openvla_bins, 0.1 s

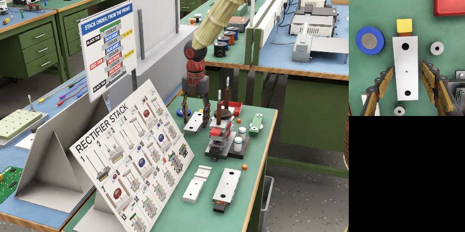R 82 14 1392, 3 88 48, 94 14 -32, 64. Camera 703, -2 -88 -48

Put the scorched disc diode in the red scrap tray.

128 113 119 128 128 128 142
